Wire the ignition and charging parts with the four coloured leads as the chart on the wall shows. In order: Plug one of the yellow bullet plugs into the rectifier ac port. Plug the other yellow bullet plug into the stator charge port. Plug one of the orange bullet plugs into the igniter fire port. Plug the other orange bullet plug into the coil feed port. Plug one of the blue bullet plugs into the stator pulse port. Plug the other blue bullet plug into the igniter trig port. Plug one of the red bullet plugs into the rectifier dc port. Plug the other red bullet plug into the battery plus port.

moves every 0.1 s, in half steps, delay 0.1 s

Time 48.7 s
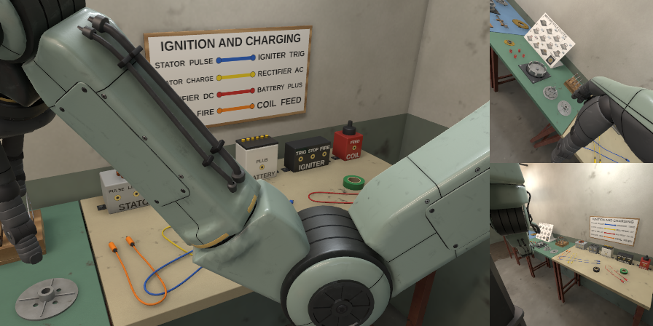C525 R436562344500600500429500570115t519487648i527625649m505626650r484626645e522565329

hold
Rm500498500
Ri497500500m500477498r500488501
Ri495500500m501448482r500451492
Ri493500499m502435455r502429465
Rm502452449r503438437
Rm502478463r503470443
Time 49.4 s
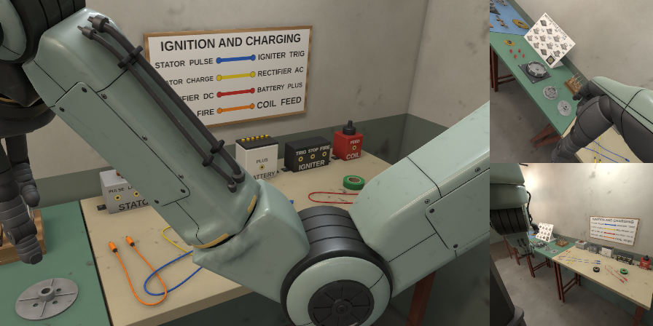C525 R436562344500600500429500570087t519487648i521623649m506564620r484564626e522565329

hold
Rm501498492r500500491
Ri499500500m500500494r500500498
Rt500503501i500497500
R500498500t500507501i500494500
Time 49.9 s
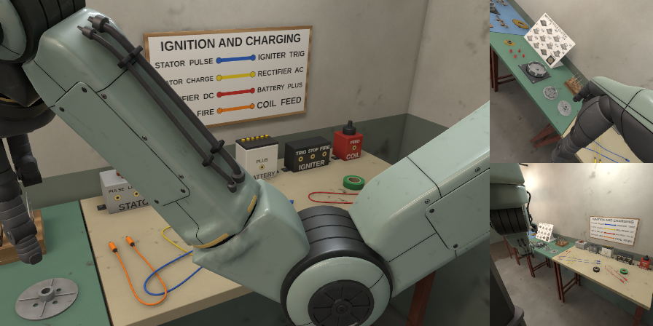C525 R436562344500600500429500570080t520487647i520620650m508553591r486548580e522565329

Rt500510501i500491500
Rt500511501i500491500
Rt500511500i500490500
Rt500511500i500489498
Rt500510500i500489492
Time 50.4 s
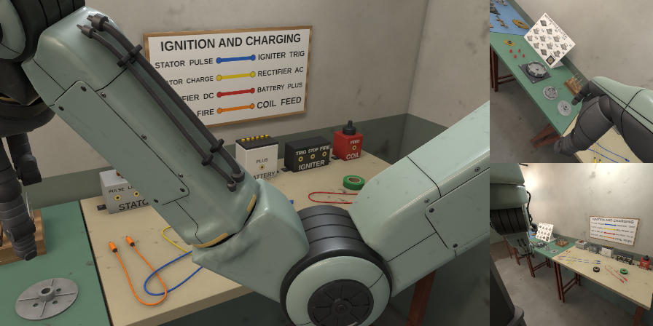C525 R436561344500600500429500570058t520502649i520606650m508553590r486548580e521565329

Rt500508497i501489486
Rt500509491i502491483 B504500497
Rt501510485i502491488 B514500488
Rt502510482i502491494 B526499475
R495504511t501509488i501490499 B538499464
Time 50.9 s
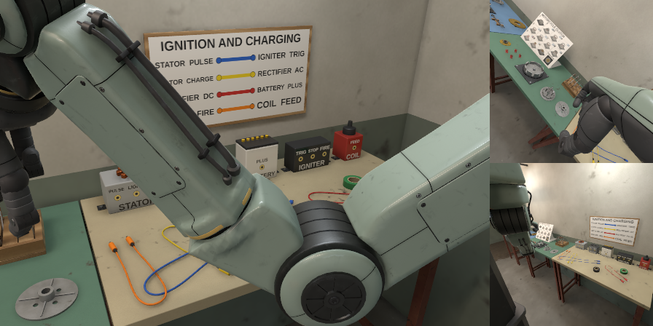C525 R435561350500600501431499572033t521518638i522588631m508553590r486548580e520565332

R496504514t501509494i501495500 B547498458
Rt500510499i500496500 B551498454
Rt500501500i501497498m500500499r500500499 B552498453
Rt501507498i502488495m500500497r500500497 B549498456
Rt500495499i500499500m500499500r501500500 B543498460
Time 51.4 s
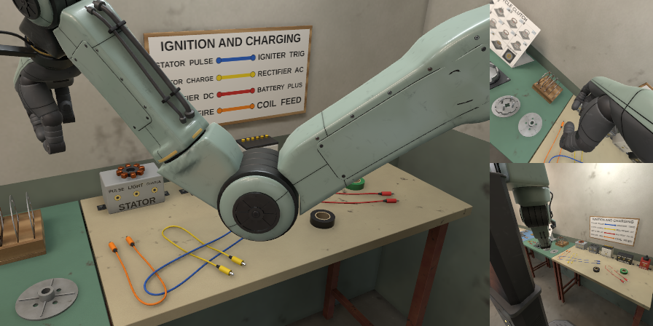C525 R425561401500600500444500583018t522529629i523579630m508553589r486548580e507565366

Rt500499500i499503502m500500501r500500501 B533499469
Rt500501501 B522499481
Rt501506499i501497499m500500499r500500499
R502496488t500501500i500501500m500500501r500501500
Rt500501500i500501500m500500501r500500501
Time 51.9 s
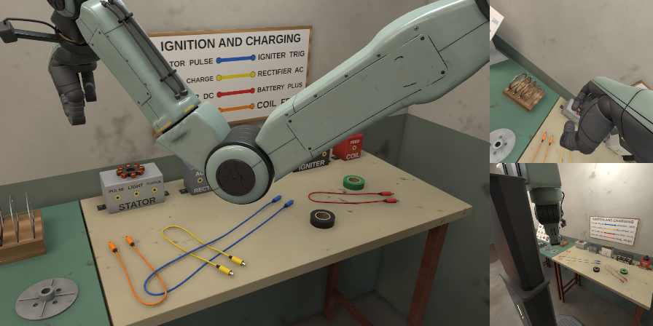C525 R423562426500600499451501587014t522532628i524578630m508552589r487548579e501565389

Rm500500501r500500501
hold
hold
hold
hold
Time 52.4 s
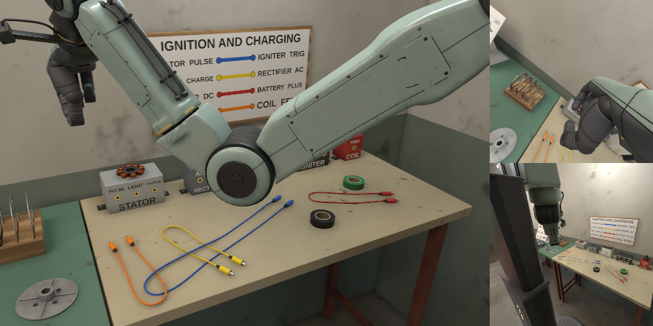C525 R423562426500600500451500587015t522532629i523580630m508552590r487548580e501565388

R500498498
hold
hold
R504504501500498500500
R511508498500496500500
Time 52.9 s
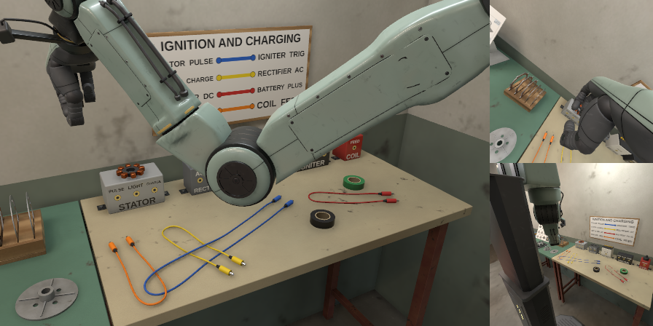C525 R423561425500600500451500587015t522532629i523580630m508552590r487548580e501565388

R527522499500490500500
R546540503500482502500
R566560505500474502500
R583574502500464502500
R589578502500458502500
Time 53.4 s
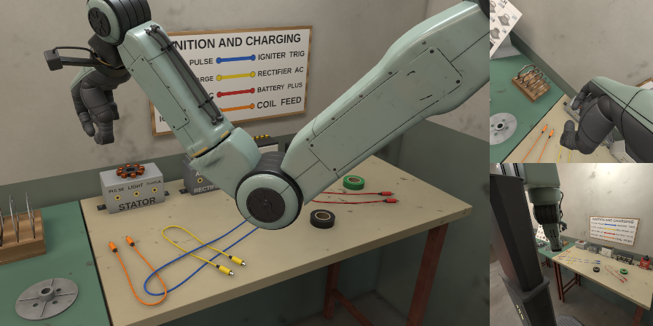C525 R435572426499600500436499577015t522532629i523580630m508552590r487548580e512575389

R589578502498458502500
R591582502498454502500
R595586503498450502500
R597588503498450502500
R597588503498450502500
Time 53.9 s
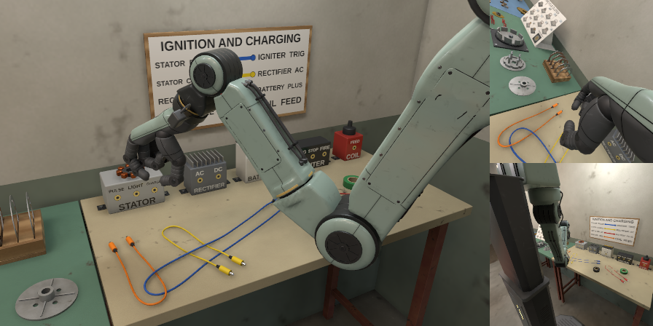C525 R461595426497600499409498542015t522532629i523580630m508552590r487548580e545594388

R597588503498452502500
R595586503498454502500
R587584501498460500500
R580578500498466500500
R561564500498474500500
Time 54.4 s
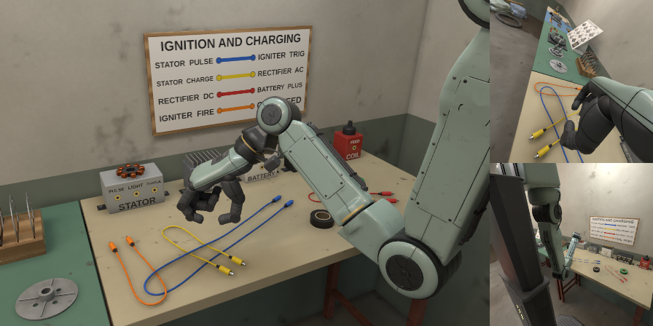C525 R487619427496600496400496500015t522532629i523580630m508552590r487548580e570600378

R540548502498482500500
R522530500500490498500
R508514500500496498500
R502504500
hold
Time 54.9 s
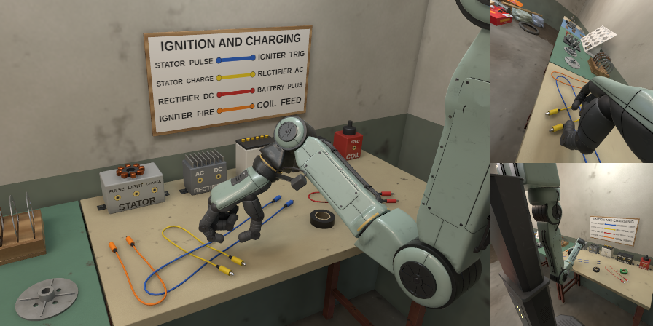C525 R495628427497600494401496488015t522532629i523580630m508552590r487548580e575600374

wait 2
R498500500
R498504498
R497510493
R494516489500498500500
R489524484
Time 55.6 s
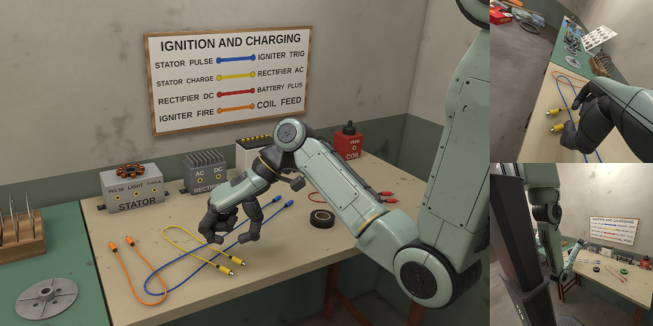C525 R494629427497600494401496488015t522532629i523580630m508552590r487548580e575600374

R488530479
R489532475500498500500
R488532477
R489528482
R493520486500500500500
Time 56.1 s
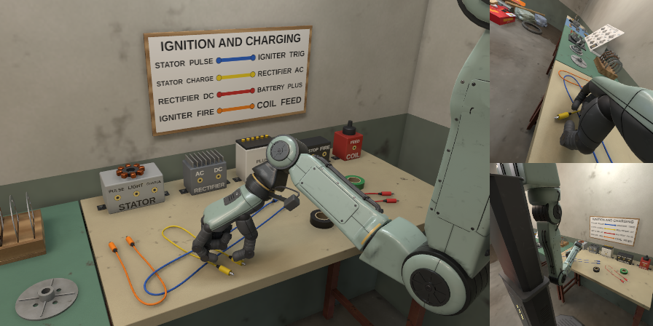C525 R491637421498600494401497486015t522532629i523580630m508552590r487548580e577601371

R495510493
R498504498
hold
hold
R500500500
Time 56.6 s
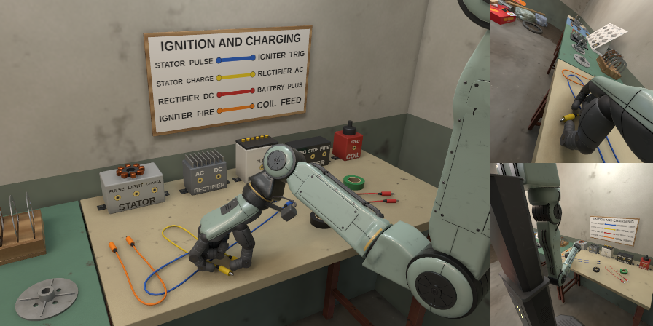C525 R490640419498600494401497486015t522532629i523580630m508552590r487548580e578601370

hold
hold
R500504500
R500508500
R500510500
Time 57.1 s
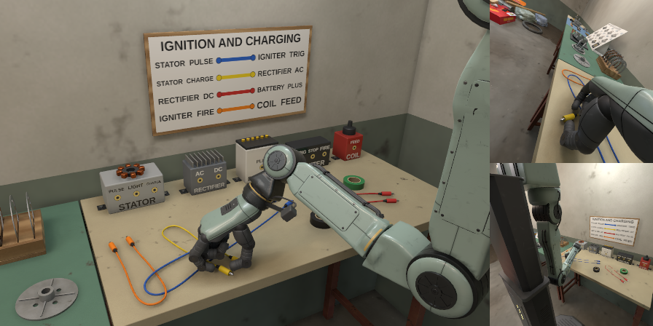C525 R490641419498600494401497486015t522532629i523580630m508552590r487548580e578601370

R500510500
R500512500
R500500500
hold
hold
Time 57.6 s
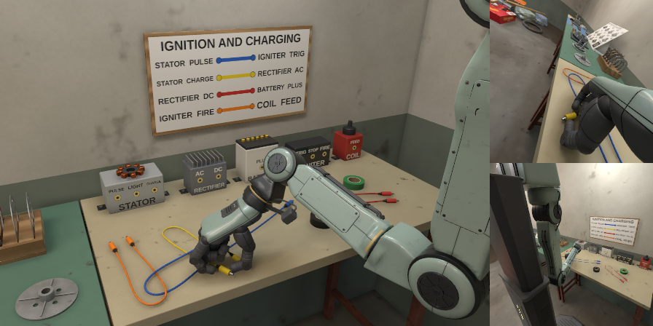C525 R491642419498600494401497486015t522533628i523580630m508552590r487548580e579601369

R500500500
hold
hold
Rt500504500i500497500
Rt500505500i501495500
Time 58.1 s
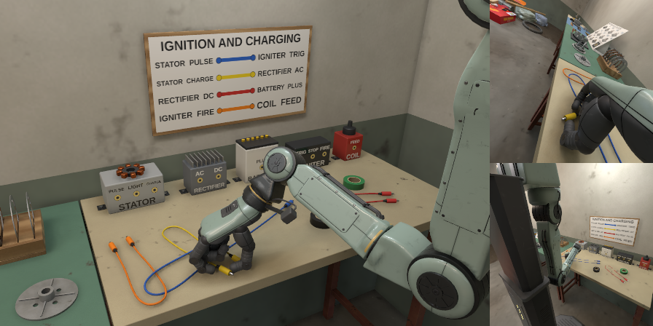C525 R490642419498600494401497486015t522532629i523580630m508552590r487548580e579601369

hold
Ri500495500
Ri500495500
Rt499501500i500495500
Rt499502500i500498500
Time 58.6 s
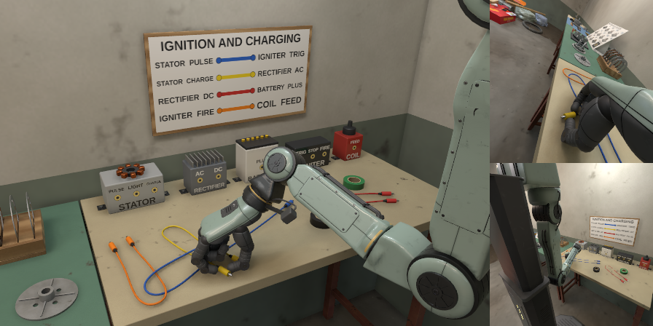C525 R490642419498600494401497486007t523537629i524574631m508552590r487548580e579601369

Rt500498500
Rt501508496i502491495m500500498r500500498
Rt503518490i504482489m500499496r500500496
Rt503525486i505477485
Rt503521488i504481488m500500496r500500496
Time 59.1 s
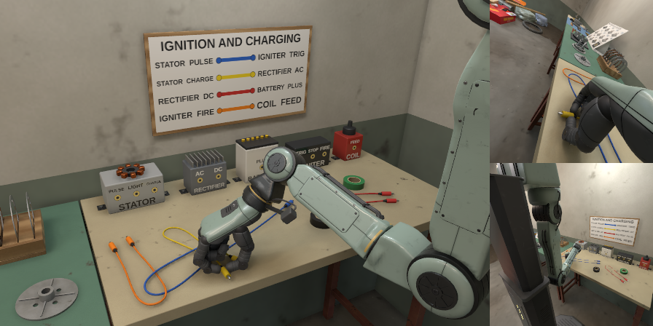C525 R490642419498600494401497486000t523542627i525567628m508552588r487548578e579601369

Rt502522489i504479488m500500496r500500497
Rm500500496r500500497
Rt502521488i504479486m500500496r500500497
Rm500500496r500501497
hold
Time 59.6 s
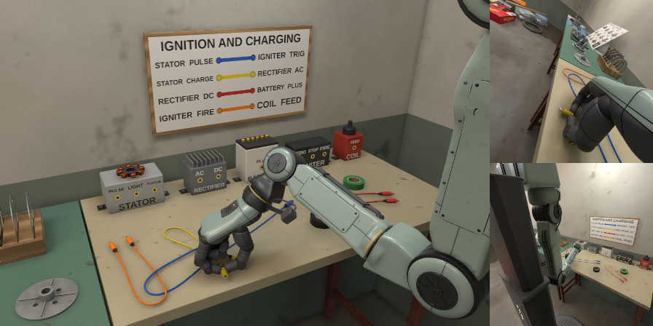C525 R490642419498600494401497486000t523544627i525567630m508552582r487548573e579601369

Rm500500497r500501497
hold
Rt501511494i502488493r500500499
Rt500499500i500499500m500500501r500500502
R500498498i500501500
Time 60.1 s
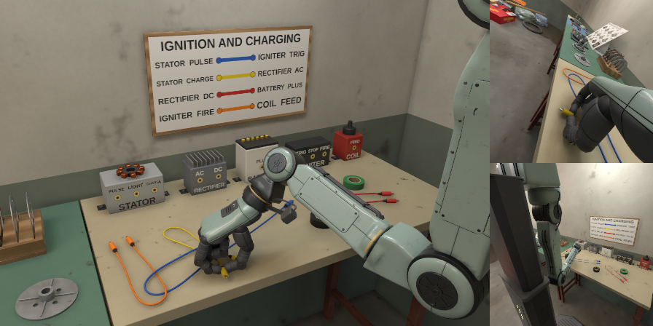C525 R490642419498600494401497486000t523544627i525567630m508552578r487550569e579601369

R501498496500502500500
R501500496500504500500t500500499i500501500m500500501
R501500494500506500500t500499500
R501500494500506500500t500497500i499503500
R501502496500504500500t500496500i499503499
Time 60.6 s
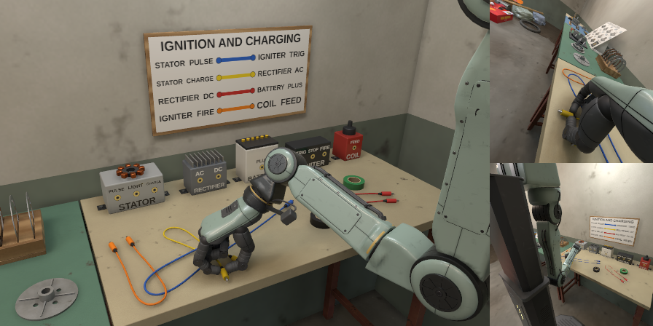C525 R490641418497600494401497489000t523541627i525569630m508552579r487550571e580600368

R500502498i500503499
Rt500500501i500502500m500500504r500499503
Ri500502501m500500507r500499505
Rm500500508r500499506
Rm500501506r500500505
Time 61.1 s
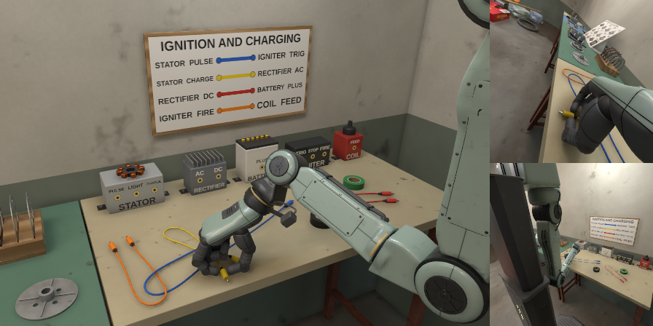C525 R491642418497600494400497491004t523538628i525573630m508552583r487549574e580600367

Rt500503500i500497500m500501504r500500504
Rt500505500i500495500
hold
Rt499500500i500495500
Rt501507496i502492495m500500498r500500498
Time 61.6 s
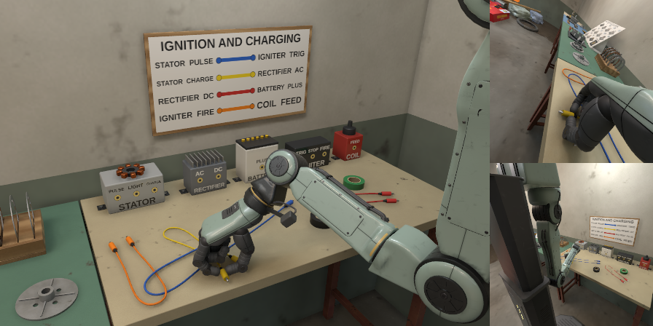C525 R491642418497600494400497491000t523542629i524570631m508552589r487549580e580600367

Rt502517490i503483489m500500496r500500496
Rt504526484i505478484
Rm500500496r500500496
Rt504524486i502477485m500500496r500500497
Ri504477485m500500496r500500497
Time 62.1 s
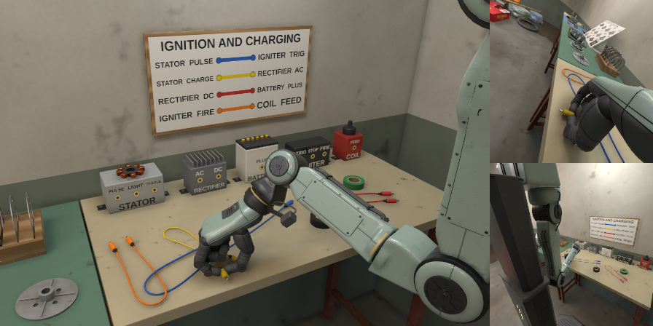C525 R491642418497600494400497491000t522544627i526568630m508553585r487549576e580600367

Rm500500496r500500497
Rm500500496r500501497
hold
Rm500500497r500501497
R500496500
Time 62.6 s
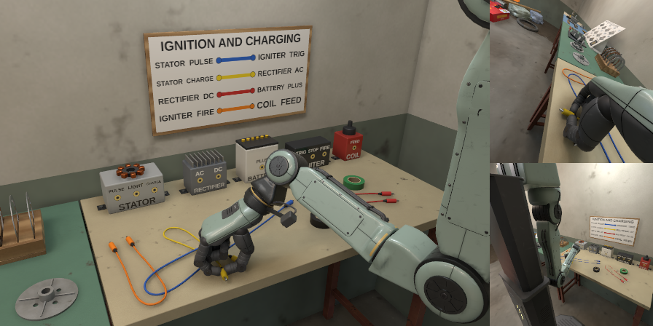C525 R491642418497600494400497491000t522545627i525568630m508553579r487549571e580600367

R500490500m500501498r500501497
R500480500500502500500
R499468506500508500500
R499456514498514498500
R497448526497526495500
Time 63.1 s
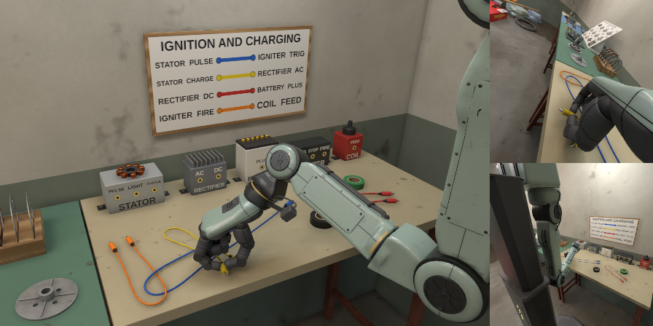C525 R491637418497600495400497494000t522545627i525568630m508554577r487551568e580600368

R494446540495540495500
R495450548493550495500
R496456552491556492500
R494468550491560494500
R495480546493562495500
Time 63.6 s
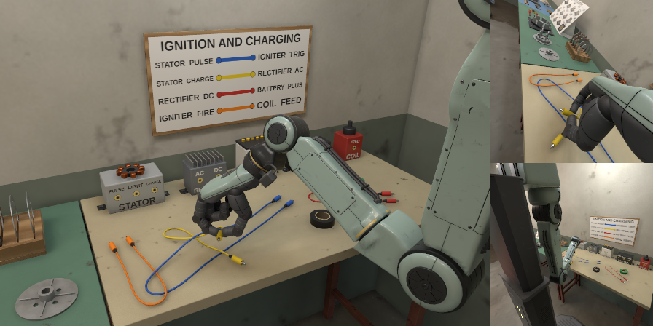C525 R489624429499599489406503533000t522545627i525568630m508554577r487551568e575601373

R496490542493560496500
R496496540490560498500
R496500540490562498500
R494500540492562500500
R495502538492560500500
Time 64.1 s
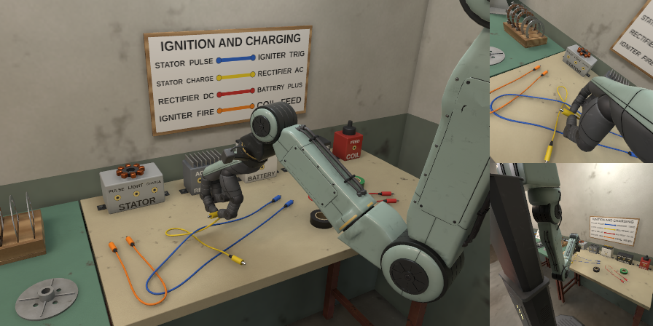C525 R488621440493598482440511579000t522545627i525568630m508554577r487551568e570600378

R496502538491560502500
R496500538491560504500
R495500538491560504500
R495500538493560505500
R494500540495560507500
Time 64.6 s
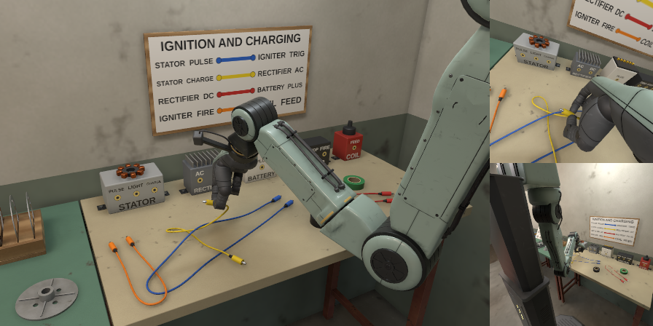C525 R486621451479596480493519598000t522545627i525568630m508554577r487551568e563599383

R495500538495560507500
R495500538495560507500
R494500540496558509500
R494504540498558510500
R493508544498560510500
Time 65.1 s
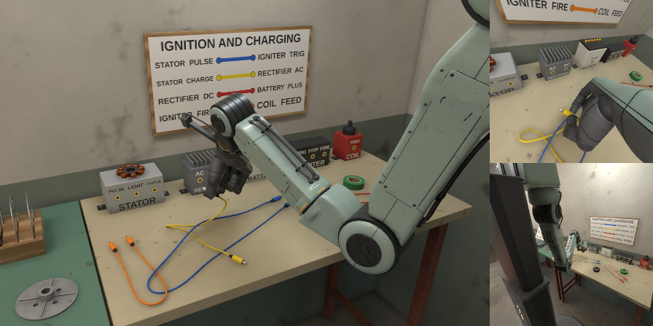C525 R483621462463593492545526585000t523545627i525568630m508554577r487551568e555596389

R490514549498560510500
R489520553500558508500
R491526555503556507500
R490526549503546507500
R493520537503534507500
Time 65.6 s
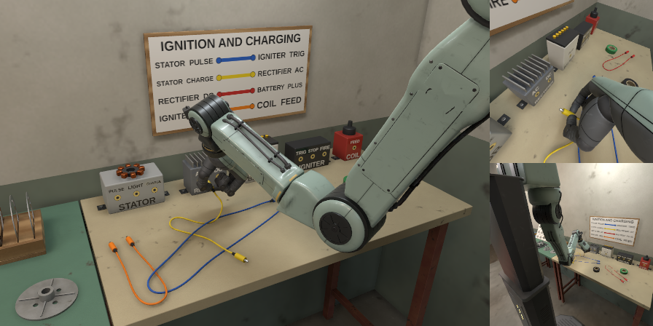C525 R480626477457589514581532548000t523545627i525568630m508554577r487551568e545592398

R495512524501522504500
R498506512502512502500
R499502504
hold
R498500500
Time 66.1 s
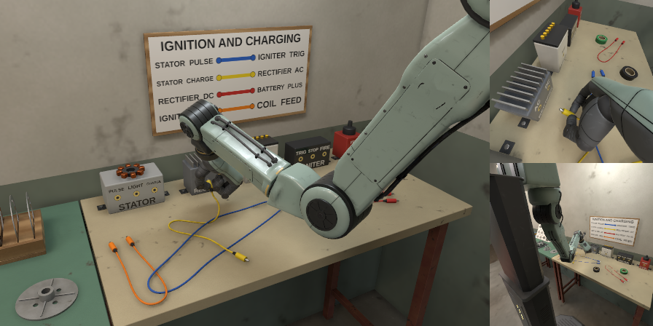C525 R479629484457587524588534533000t523545627i525568630m508554577r487551568e541589401

hold
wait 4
R500500502498500500500
R499500504494498499500
R496502507486496497500
R495504513476494497500
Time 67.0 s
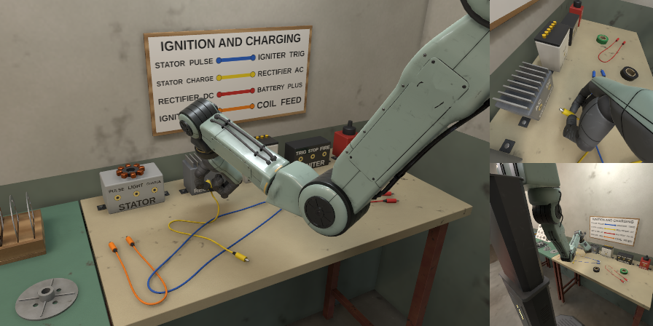C525 R478629484457588521588535533000t523545627i525568630m508554577r487551568e540588402

R492508521464490497500
R489510526456488493500
R489508526460490494500
R489504522466492495500
R492502519478496496500
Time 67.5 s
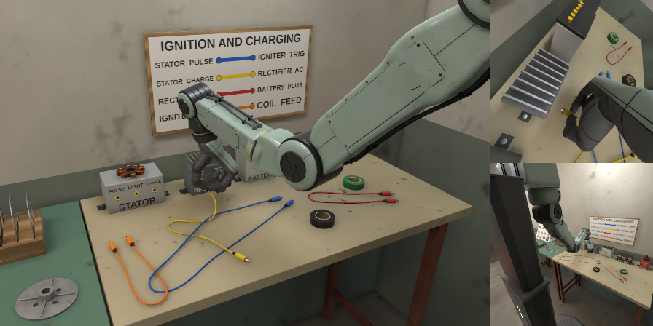C525 R476632488462591486587541527000t523545627i525568630m508554577r487551568e531576419

R492498519488498498500i505477483m500500499r500501500
R493500515
R493498515
R493498513
R493498513500502500500
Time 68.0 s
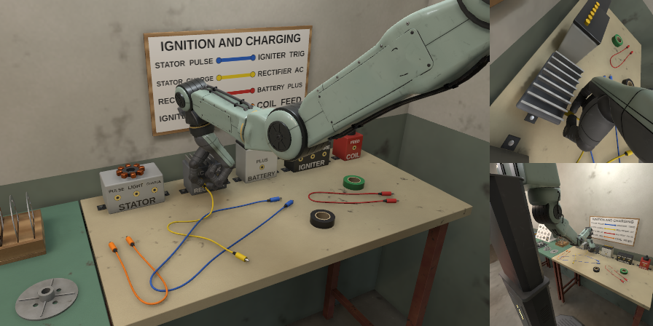C525 R474632493464590478587541525000t523545627i525568630m508554576r487551568e526566429

R493498513500504500500
R493498515500504500500
R491498515500504500500
R491498515
R493498515500502500500
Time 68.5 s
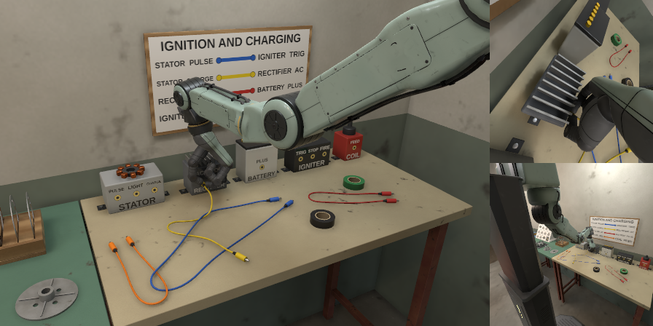C525 R473632494463590478589541522000t521545627i525568630m508554576r487552568e524561431

hold
hold
hold
R497498505502498500500
R500500502502496500500
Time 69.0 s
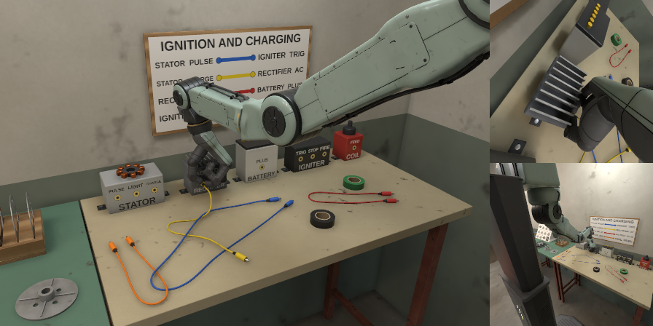C525 R473632495463590478589541521000t521545627i525568630m508554576r487552568e524560432

R500500500502494502500
R500502498
R501502496502498500500
hold
R500502498500498500500
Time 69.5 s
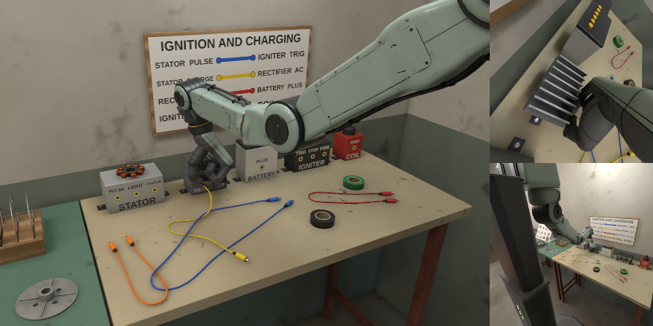C525 R473632494463590479587542525000t523545627i525568630m508554576r487552568e525563430

hold
hold
R500500498t502512494i502487492
R500498498t499500500i500499500
Rt500499500i501500500
R500496498i500501500
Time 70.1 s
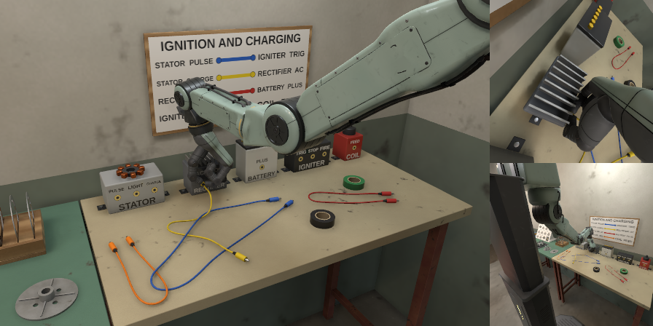C525 R473632494463590478587542525000t523544628i524568630m508554576r487552568e525563430

R501498496t500499499
Ri500500499
R501492494500498500500t500495500i500504499m500500501r500500501
R504480489500494498500t500491501i499510499m500499506r500498505
R508472479502484498500t500492501i499511499m500499507r500499506
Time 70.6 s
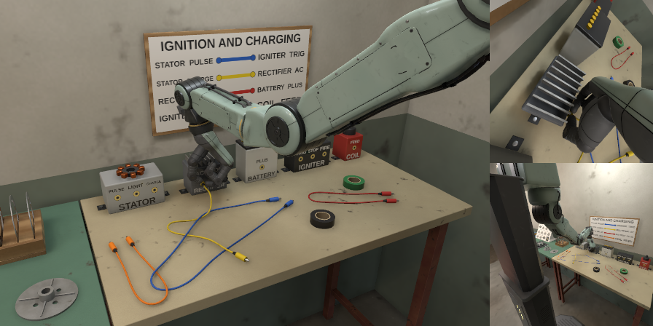C525 R473631494463590478587542526001t523542627i525571630m508554576r487552568e525564430

R512470472503472496500t500496501i499506500m500500507r500499506
R516476462503458495500i500501501m500500507r500499506
R517482456505448495500i500498501m500500507r500499506
R517486455507442495500r500499505
R515490456507438495500
